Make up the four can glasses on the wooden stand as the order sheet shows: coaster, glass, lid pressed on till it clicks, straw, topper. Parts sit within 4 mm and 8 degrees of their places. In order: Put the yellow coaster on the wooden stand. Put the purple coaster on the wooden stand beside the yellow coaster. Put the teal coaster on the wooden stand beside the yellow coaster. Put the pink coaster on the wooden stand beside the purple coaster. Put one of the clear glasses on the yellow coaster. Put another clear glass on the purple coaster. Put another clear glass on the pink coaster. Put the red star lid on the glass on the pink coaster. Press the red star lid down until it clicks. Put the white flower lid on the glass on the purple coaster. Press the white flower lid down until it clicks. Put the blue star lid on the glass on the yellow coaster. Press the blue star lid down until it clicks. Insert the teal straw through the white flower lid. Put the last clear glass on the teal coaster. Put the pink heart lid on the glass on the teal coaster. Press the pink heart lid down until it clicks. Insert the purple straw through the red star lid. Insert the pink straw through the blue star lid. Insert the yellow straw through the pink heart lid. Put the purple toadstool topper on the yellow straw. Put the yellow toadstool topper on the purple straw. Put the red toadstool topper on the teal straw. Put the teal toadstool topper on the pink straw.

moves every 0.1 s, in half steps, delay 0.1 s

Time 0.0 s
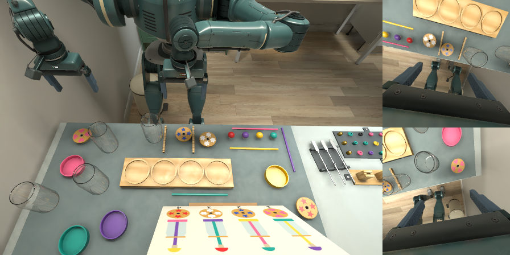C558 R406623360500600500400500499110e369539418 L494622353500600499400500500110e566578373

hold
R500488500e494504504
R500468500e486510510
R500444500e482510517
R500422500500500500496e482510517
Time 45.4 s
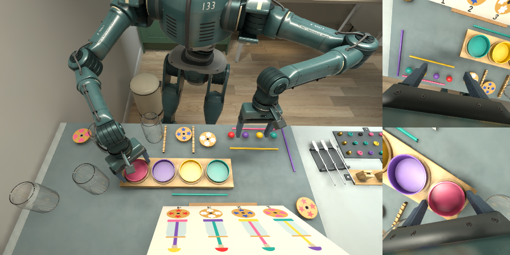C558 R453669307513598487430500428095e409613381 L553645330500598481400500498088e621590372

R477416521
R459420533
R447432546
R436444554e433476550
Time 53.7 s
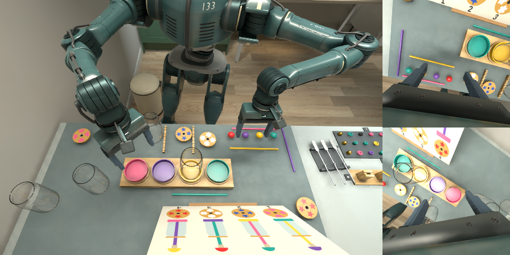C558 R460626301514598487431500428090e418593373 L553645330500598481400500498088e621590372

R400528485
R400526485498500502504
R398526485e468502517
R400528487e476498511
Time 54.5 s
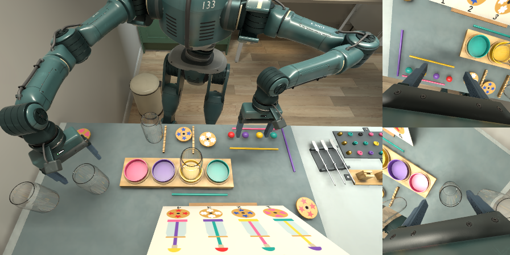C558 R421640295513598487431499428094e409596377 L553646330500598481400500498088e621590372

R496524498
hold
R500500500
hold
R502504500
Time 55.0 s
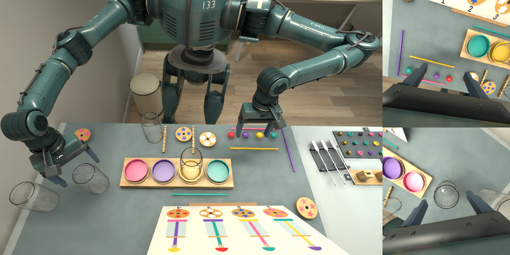C558 R420643295513598487431499428094e409597377 L553645330500598481400500498088e621590372

R502520500
R502538500500500500496
R502548500
R502548500500500500494
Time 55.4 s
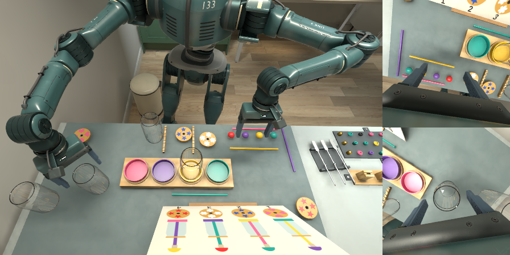C558 R421647295513598487431499428092e409600377 L553645330500598481400500498088e621590372

R500546500
R500538500
R500522500
hold
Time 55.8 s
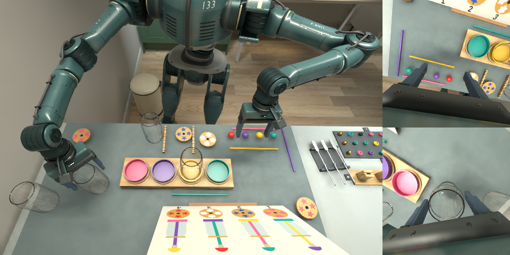C558 R421657295513598487431499428086e410605378 L553645330500598481400500498088e621590372

hold
R500500500500500500478
hold
hold
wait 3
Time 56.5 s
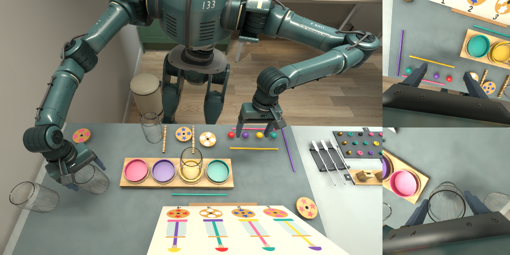C558 R421657295513598487431499428082e410605378 L553645330500598481400500498088e621590372

hold
hold
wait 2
R502480500
R504456500
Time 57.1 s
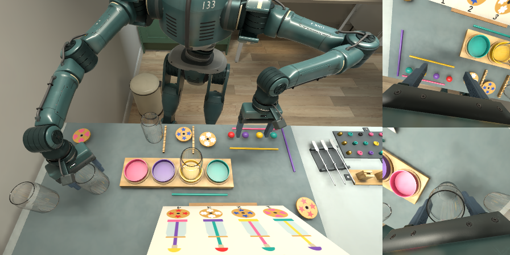C558 R421657295513598487431499428074e410605378 L553645330500598481400500498088e621590372

R520430503
R538420509e488468500
R564434514e492476500
R585458518e502488496
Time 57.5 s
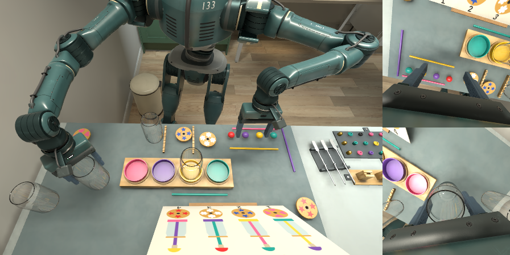C558 R427643296512598486430499428074e409600378 L553646330500598481400500498088e621590372

R597478519e510496494
R601490521
R601496521500500498500
R601498521
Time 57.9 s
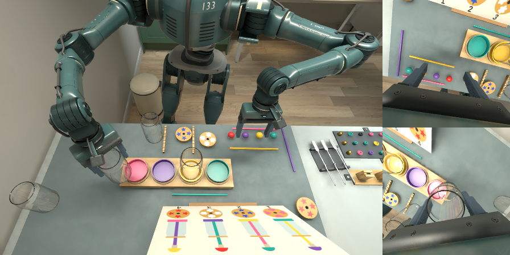C558 R447639301512598487431499428074e410599377 L553645330500598481400500498088e621590372

R601496521
R601498521
R595504519
R587512518e538504487
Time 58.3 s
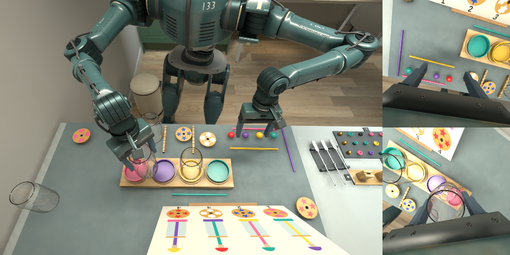C558 R468639305513598487430499428074e417600374 L553645330500598481400500498088e621590372

R554524512e522506493
R522530505
R504522502
R500508500
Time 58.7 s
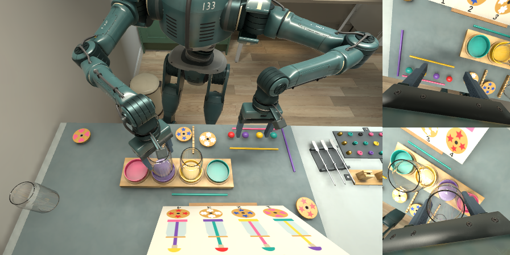C558 R478645308513598487430500428074e423603372 L553645330500598481400500498088e621590372

hold
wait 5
R500502498
R500508498
R502516500
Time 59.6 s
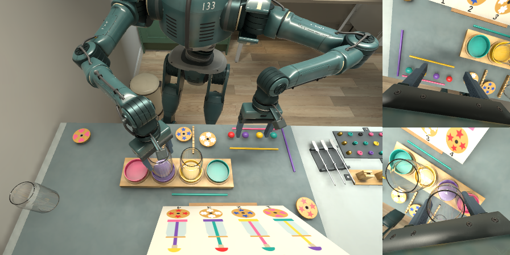C558 R478645307513598487430499428074e423603372 L553645330500598481400500498088e621590372

R502520500
R500522500
R500522502
R500514502
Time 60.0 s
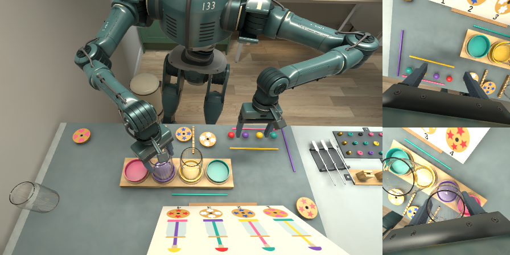C558 R478650307513598487430500428074e423606372 L553645330500598481400500498088e621590372

hold
hold
R500502500500500500512
hold
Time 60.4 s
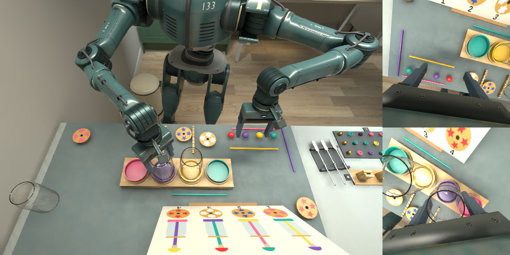C558 R478651307513598487430500428077e423606372 L553645330500598481400500498088e621590372

hold
hold
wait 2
R498476500
R498450498
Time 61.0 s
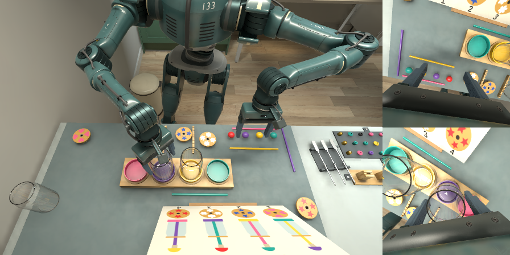C558 R478651307513598487430500428086e423605372 L553645330500598481400500498088e621590372

R492422496498502498500
R482406495498504498500
R466402489496508498500
R450406485494512498500
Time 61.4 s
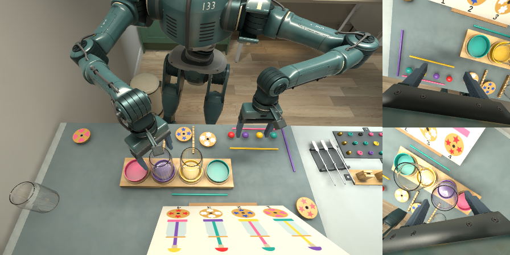C558 R476637307514598485429499429086e422599372 L553645330500598481400500498088e621590372

R429422480490516496500e460462513
R415440474488518494503e453470519
R405462471486520494500
R399476469486524494500
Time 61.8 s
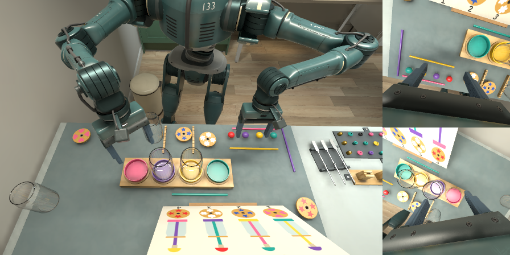C558 R462620303514596477422497437089e414591374 L553645330500598481400500498088e621590372

R395490469486524494500
R395498469484524494500
R393504469484524494500
R393504469484524492503
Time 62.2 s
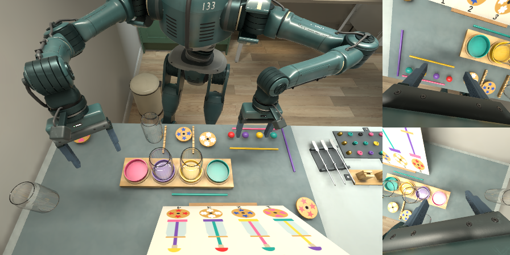C558 R441616296514592464412495452089e404592380 L553645330500598481400500498088e621590372

R393504469484524492500
R393504469484524494503e473504521
R393502467486524494500e480496517
R391502469486524494500
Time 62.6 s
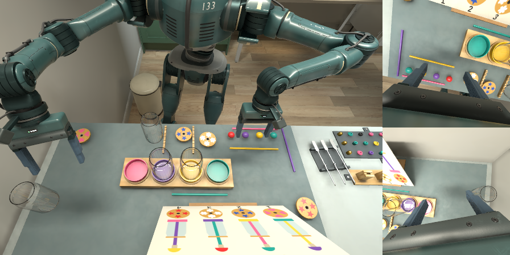C558 R415617288511586450404495471093e396594386 L553645330500598481400500498088e621590372

R393508469484524494500
R395516471484524494500
R405536473486522494503
R417558476488520496500
